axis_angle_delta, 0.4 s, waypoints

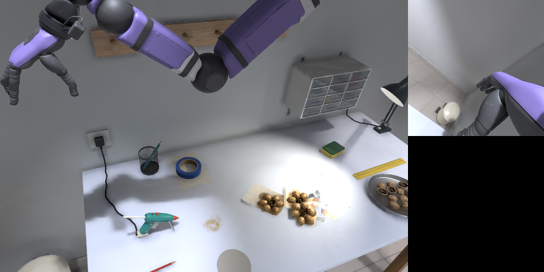R 644 -10 589, 0 0 -100, 100 0 0, 93, tips 15 -10 122, 21 103 119, 4 105 123, -13 105 119, -28 101 98. Base. Camera 528 586 904, -30 -72 -63, -93 36 4

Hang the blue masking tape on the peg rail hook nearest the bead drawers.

position: -0.1 -0.2 -0.8; rotation: 0.35 0.27 -0.90 0.6
